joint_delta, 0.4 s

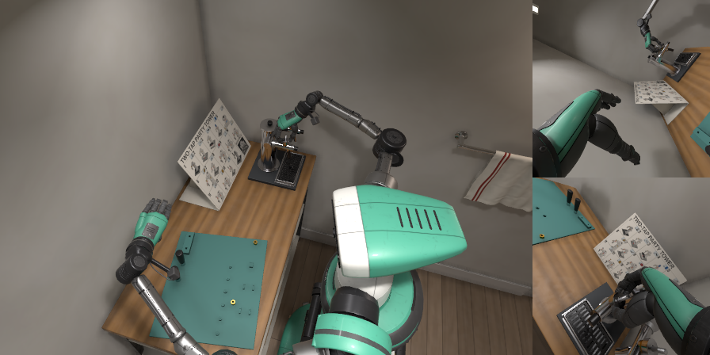R joints 91 101 -76 85 116 -71 -45, 407 -574 1030, 0 0 -100, 90 44 0, 22, tips 15 28 124, 24 66 125, 6 64 124, -10 40 62, -21 39 55. L joints 89 30 -57 66 122 -60 -76, 641 28 1162, 42 -50 -76, 14 86 -49, 96, tips 15 12 123, 21 -106 124, 4 -106 125, -13 -107 122, -28 -104 102. Torso joints 250. Base. Camera 169 502 2084, 18 -62 -76, -95 -30 2

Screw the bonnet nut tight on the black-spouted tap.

R494510506526474526564485t503530489i498486496m500489496r500500497l500500497 L500499500496501499498500 B500500500
